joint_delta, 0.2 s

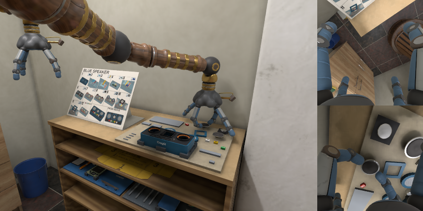R joints -14 74 93 67 104 81 -16, 785 -479 26, 0 0 -100, -79 61 0, 46, tips 0 -33 163, 146 0 157, 0 33 163, -146 0 158. L joints 61 99 -91 116 -82 85 -35, 609 297 262, 0 0 -100, 0 -100 0, 195, tips 0 110 179, 110 0 179, 0 -110 179, -110 0 179. Torso joints 411. Camera -52 -509 373, 91 29 -29, 30 -95 1

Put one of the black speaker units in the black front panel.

R500500500500500500500491t500504500i501500500m500495500r500500500
